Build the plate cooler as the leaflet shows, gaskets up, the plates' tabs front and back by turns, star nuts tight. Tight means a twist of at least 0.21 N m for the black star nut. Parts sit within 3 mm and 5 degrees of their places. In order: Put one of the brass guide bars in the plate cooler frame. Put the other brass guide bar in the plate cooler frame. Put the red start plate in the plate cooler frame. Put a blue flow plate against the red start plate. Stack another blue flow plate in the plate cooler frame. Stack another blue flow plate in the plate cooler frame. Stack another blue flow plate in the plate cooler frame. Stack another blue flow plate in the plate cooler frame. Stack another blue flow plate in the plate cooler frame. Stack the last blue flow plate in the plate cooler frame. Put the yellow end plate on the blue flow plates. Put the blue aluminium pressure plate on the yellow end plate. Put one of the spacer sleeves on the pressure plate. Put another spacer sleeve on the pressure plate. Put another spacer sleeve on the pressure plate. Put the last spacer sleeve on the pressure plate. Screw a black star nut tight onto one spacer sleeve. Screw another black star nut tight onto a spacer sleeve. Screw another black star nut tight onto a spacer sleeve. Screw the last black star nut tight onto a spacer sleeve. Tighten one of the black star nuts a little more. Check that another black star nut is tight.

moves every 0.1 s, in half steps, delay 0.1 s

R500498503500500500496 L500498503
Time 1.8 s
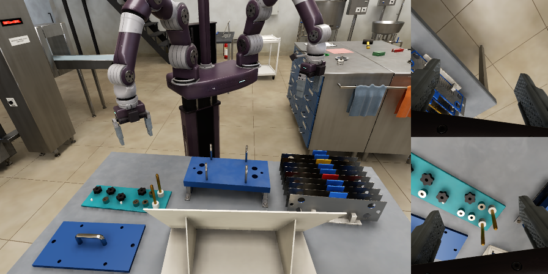C531 R432609430500600501584499555094e451497468 L603593485500600500584500554094e575487526

R513498490500508500500
R534498469500520500461
R557506450500538500500
R573518434497558500479
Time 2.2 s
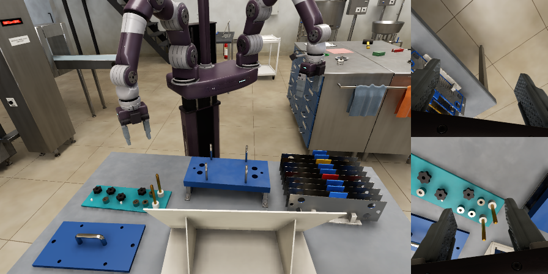C531 R436609425500600501589499546055e453497467 L603593485500600500584500554094e575487526

R570542434497570500500
R559570446499572499500
R539580465497560497500
R519572485496542499500
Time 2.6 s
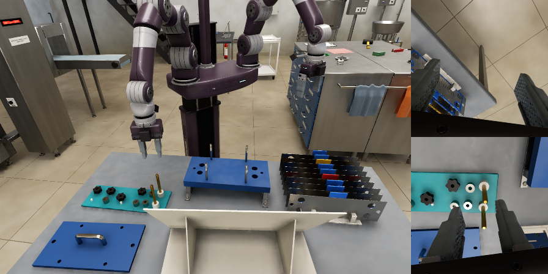C531 R449620413500600502600500500040e459505456 L603593485500600500584500554094e575487526

R506546497497524500500
R501520501497510500500
hold
hold
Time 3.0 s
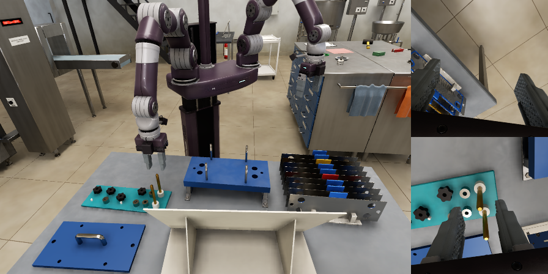C531 R450628412500600500599500485040e459513450 L603593485500600500584500554094e575487527

hold
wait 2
R501496504
hold
R500496503
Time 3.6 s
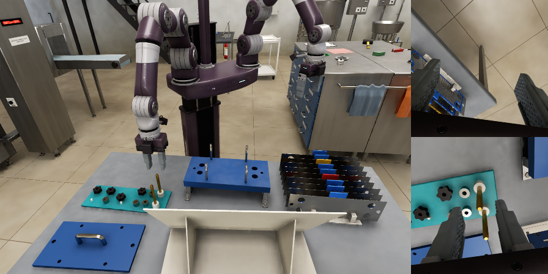C531 R451628412500600500599500485040e459513451 L603593485500600500584500554094e575487526

hold
hold
R497520497
R496542493
R497554494
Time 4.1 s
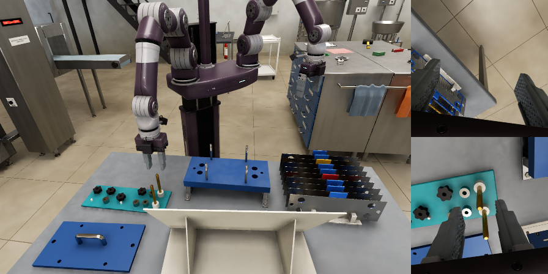C531 R450629411500600500599500485040e459514450 L603593485500600500584500554094e575487526

R499550499
R499534501
R500514503
hold
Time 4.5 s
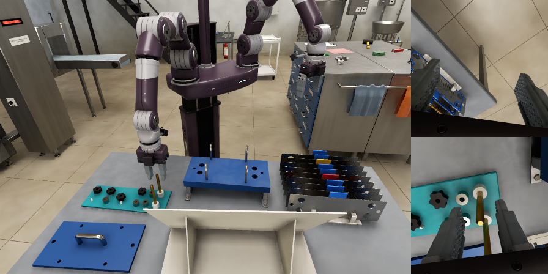C531 R450640410500600500599500485040e458522446 L603593485500600500584500554094e575487526

R503498503500500500500
hold
R500498503500500500460
R499498501
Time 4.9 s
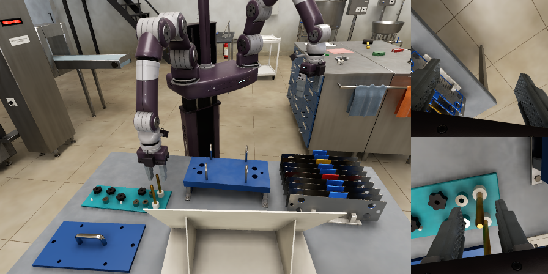C531 R450640410500600500599500485040e458522445 L603593485500600500584500554094e575487526

hold
hold
R500494503
R500482503
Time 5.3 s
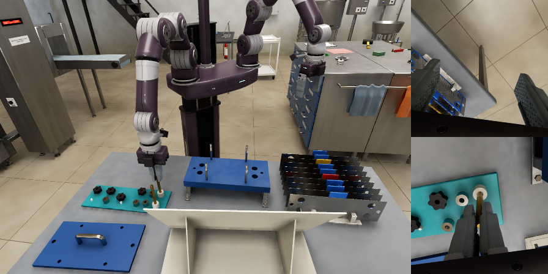C531 R450640410500600500599500485009e458522445 L603593485500600500584500554094e575487526

R500468503
R500460503
R501464504
R501478504
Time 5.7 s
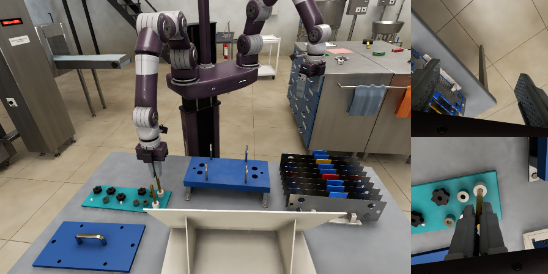C531 R450635410500600500599500485009e458518447 L603593485500600500584500554094e575487526

R501490501
hold
hold
R500472503
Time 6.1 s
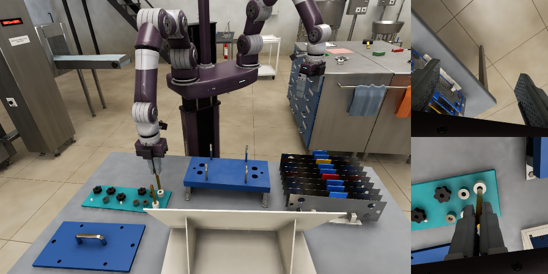C531 R450633410500600500599500485009e458516448 L603593485500600500584500554094e575487526

R503442506
R521416516
R545412532
R574434548
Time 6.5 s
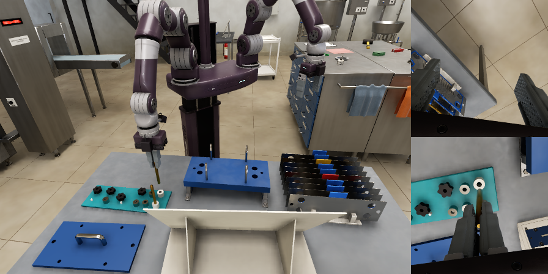C531 R451623411500600500599500485009e460509453 L603593485500600500584500554094e575487526

R598468561
R614490559
R620496548
R624498533
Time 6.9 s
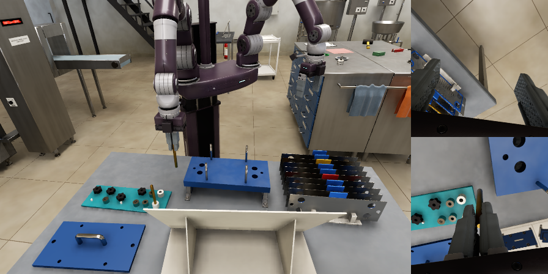C531 R469614421499600499599501485009e471499462 L603593485500600500584500554094e575487526

R627498519
R627498502501500496500
R629498489
R629498483
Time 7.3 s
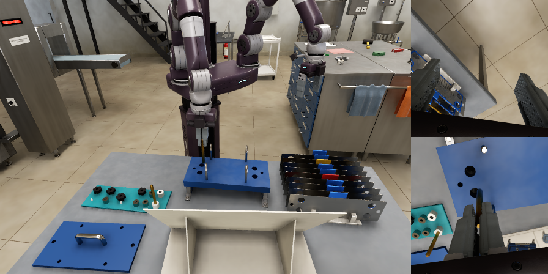C531 R495614425499600500599501485009e485499463 L603593485500600500584500554094e575487526

R629498480
R628498479
R626498477
R623500477
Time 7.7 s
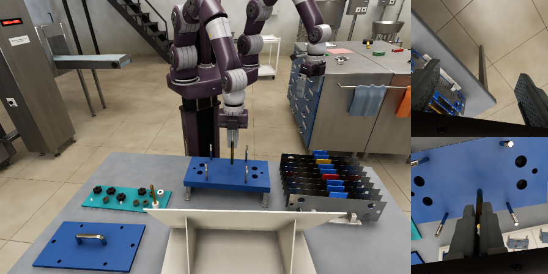C531 R521614421499600501599501485009e499504461 L603593485500600500584500554094e575487526

R613504479
R581518485
R545532492
R518526499
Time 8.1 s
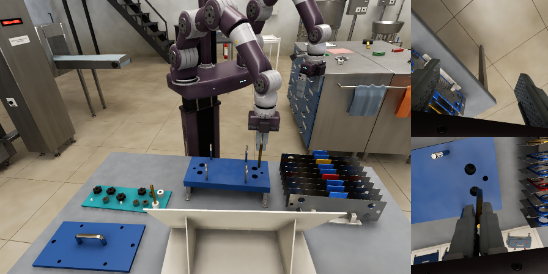C531 R543616416499600501599501485009e511513458 L603593485500600500584500554094e575487527

hold
hold
hold
R498508513
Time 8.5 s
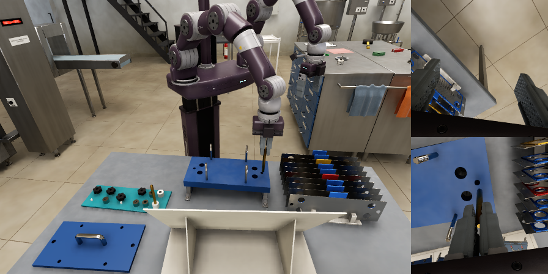C531 R545619416500600500599500485009e512516457 L603593485500600500584500554094e575487527

R498516521
R498516518
R498512507
R499512501
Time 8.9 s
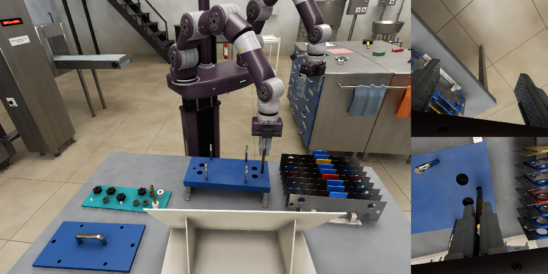C531 R545622419500600500599500485009e513516458 L603593485500600500584500554094e575487527

R499512501
R499516501
R499520501
R499518501
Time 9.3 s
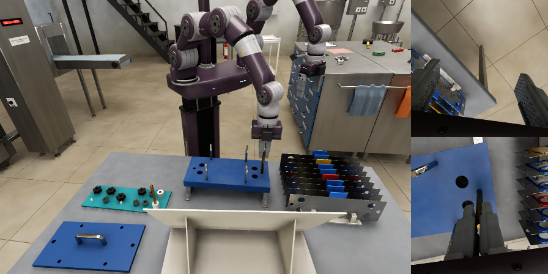C531 R545625419500600500599500485009e514518457 L603593485500600500584500554094e575487527

R499514501
R499512501
R499508501
R499504501
